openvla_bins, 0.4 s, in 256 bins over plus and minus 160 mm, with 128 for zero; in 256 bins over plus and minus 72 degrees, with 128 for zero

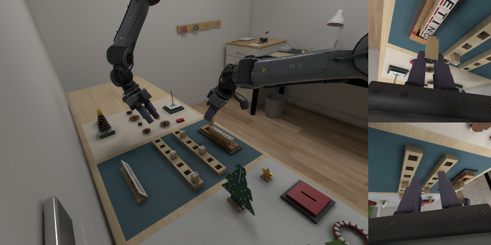R -132 -19 809, 57 80 19, 44 -50 75, 33. L 104 -27 792, -31 63 71, -61 45 -66, 19. Base. Camera 505, -7 -85 -52

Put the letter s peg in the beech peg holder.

128 128 128 128 128 128 89 124 127 157 130 152 143 0 128 128 128
